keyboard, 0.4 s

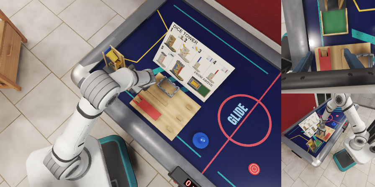R -14 1170 424, -20 96 18, 68 0 73, 79. Base. Camera 2103, 0 95 31, 100 0 0

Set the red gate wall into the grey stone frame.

> d49 f43 s58 i10 j11
